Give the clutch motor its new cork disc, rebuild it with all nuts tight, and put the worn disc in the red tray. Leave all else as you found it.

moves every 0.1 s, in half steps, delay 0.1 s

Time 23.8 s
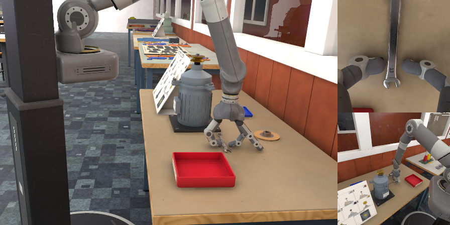C518 R561620530500600500600500506024t500475658i530623659m500522660r470623659e517462529

Rt500505500i500502498m500495500r500502498
hold
hold
Rt500504500m500495500
Rm500495500
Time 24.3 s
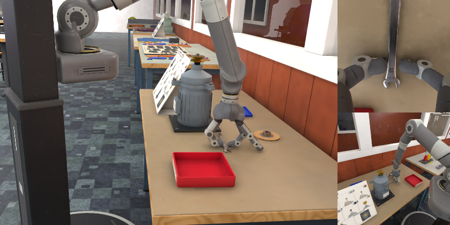C518 R561620530500600500600500506016t500479658i530622660m500518660r470622660e517462529

Rt500503500
Rt500504500m500495500
Rt500501500m500495500
Rt500500499m500498499
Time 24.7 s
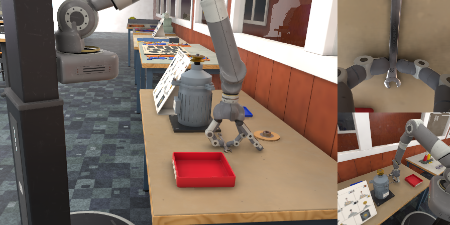C518 R561620530500600500600500506009t500482658i530622660m500514660r470622660e517462529

Rt500502498i500500499m500496497r500500499
Ri500497502r500497502
Rt500504499i500496503m500495498r500496503
Ri500497502r500497502
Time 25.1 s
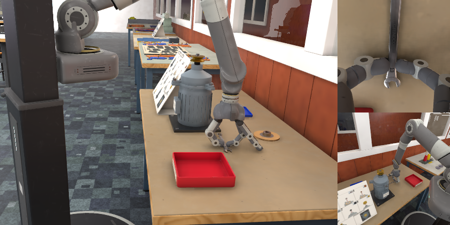C518 R561619530500600500600500506007t500482658i530619662m500512660r470619662e517462529

Ri500499501r500499501
hold
R496500502
R496492502
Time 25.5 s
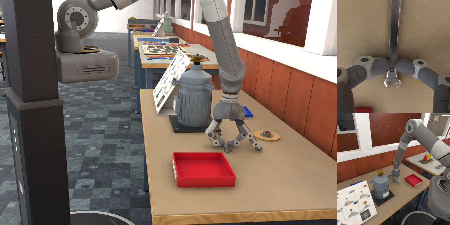C518 R562619530501600500600499506007t500483658i530616664m500512660r470616664e517461529

R498480500
R500466498
R504448502i500499501m500494497r500499501
R507426511
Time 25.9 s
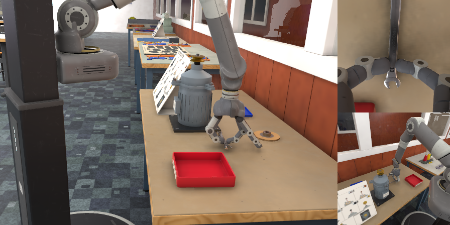C518 R561615530500600500600500506007t500483658i530616664m500512660r470616664e515458529

R514412521
R521408532
R528412545
R533418555
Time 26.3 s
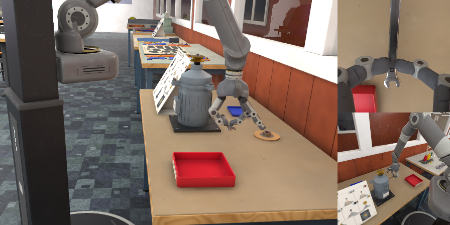C518 R564597534500600500600500506007t500482658i530615665m500512660r470615665e507447531

R534428566t500505497i500498502m500493496r500498502
R535434574i500496503m500492496r500496503
R533440579
R526444585i500496503r500496503
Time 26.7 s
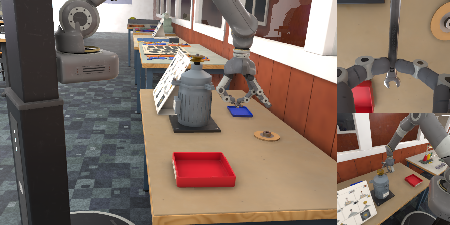C518 R570582546500600500600500506007t500482658i530614666m500512660r470615666e501443538

R518446588
R508446589
R498444588
R488442585i500498501r500498501
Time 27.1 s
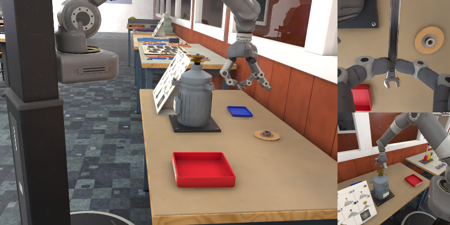C518 R576569565500600500600500506007t500482658i530610669m500512660r470610669e497442546

R476442584
R464442579
R455444574i500497502r500497502
R445444571i500496502r500496502
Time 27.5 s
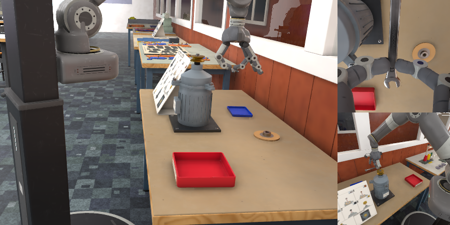C518 R571555587500600500600500506007t500482658i530607670m500512660r470607670e491439552

R438448564
R432448560
R426452555i500497502r500497502
R425454549i500496502r500496502
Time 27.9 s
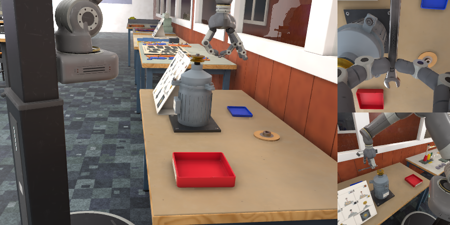C518 R557543601500600500600500505007t500482658i530603673m500512660r470603673e480433554

R430460542
R441470533
R462482520i500498501r500498501
R485492509
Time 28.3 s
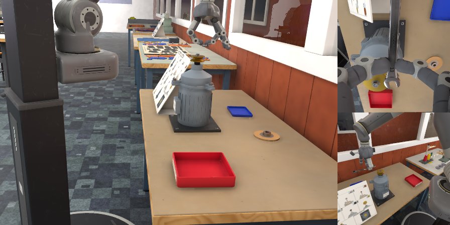C518 R542534611500600500600500505007t500482658i530599675m500512660r470599675e470427554

hold
hold
hold
R498502478
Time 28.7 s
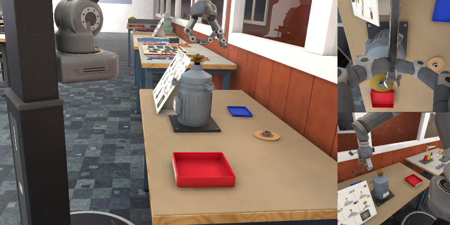C518 R540533612500600500600500506007t500482658i530598675m500512660r470598675e469427554

R501504452
R505502426
R504504414
R504504416
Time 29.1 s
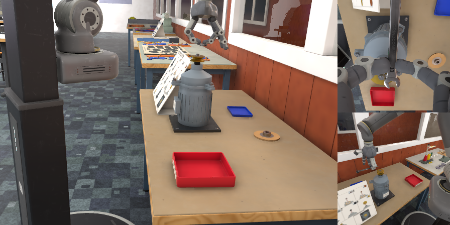C518 R540534602500600500600500506007t500482658i530598675m500512660r470598675e468424549

R503506424
R501516444
R500526462
R502530480500500500500
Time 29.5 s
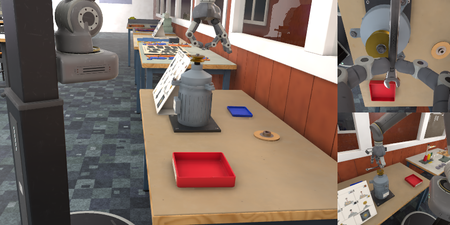C518 R541536586500600501600500506007t500482658i530598675m500512660r470598675e465421542

R501528492
R500520500
R500514500t500504498i500499500m500494497r500499500
R500508500t500501499i500499500m500498499r500499500
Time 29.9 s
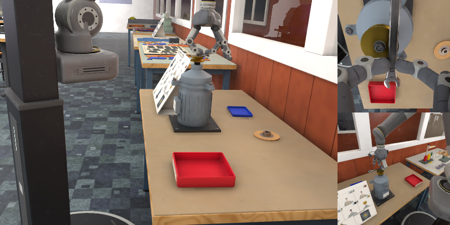C518 R541542583500600501600500506007t500482658i530598675m500512660r470598675e467422542

Rt500499500i500501500m500501500r500501500
Rt500498500i500501500m500502500r500501500
Rt500496500m500504500
Rt500495500m500505500
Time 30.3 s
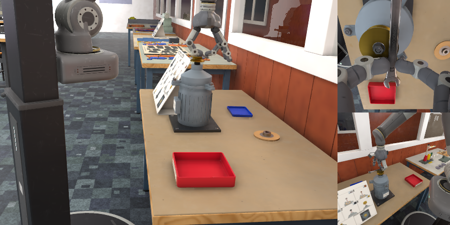C518 R541543583500600500600500506008t500482658i530598675m500513660r470598675e467422543

Rt500494500i500513492m500509500r500513492
Ri500515491r500515491
Ri500516490r500516490
Ri500514490r500514490
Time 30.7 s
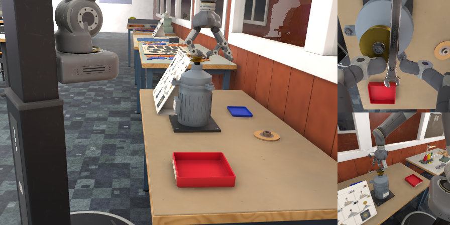C518 R541543583500600501600500506021t500476658i530607670m500520660r470607670e467422543

Ri500511491r500511491
Ri500509492r500509492
R500498500
R500488500
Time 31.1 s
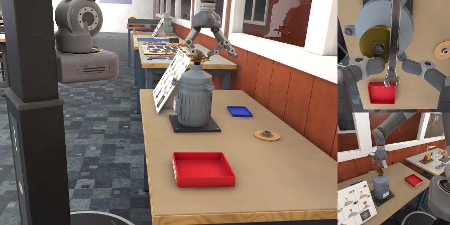C518 R541543583500600501600500506025t500475658i530621660m500523660r470621660e467422543

R500476500
R500470500i500501499r500501499
R500472500
R500484500
